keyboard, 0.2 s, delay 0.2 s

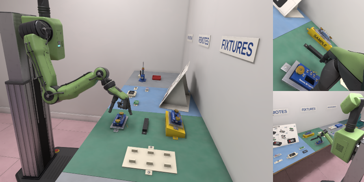R -67 406 872, -1 99 -16, 98 -1 -17, 70, tips 15 -13 123, 15 101 125, 7 44 74, -10 40 66. Base. Camera 475, 1 31 95, 100 -4 0

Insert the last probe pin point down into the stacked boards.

> a1 r1 s2 i1 e2 j1
